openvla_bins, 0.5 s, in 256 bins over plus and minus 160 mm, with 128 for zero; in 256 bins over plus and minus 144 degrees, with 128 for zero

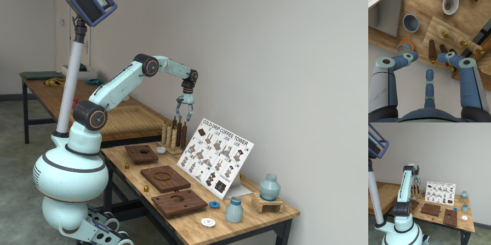R 8 -31 2165, -9 95 29, -43 -30 85, 43, tips 0 -34 146, 23 14 145, -23 14 145. Base. Camera 839, 9 -95 -30

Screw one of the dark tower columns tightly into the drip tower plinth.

128 126 144 128 128 128 84 128 128 129 132 130 129 124 130 129 128 128 128
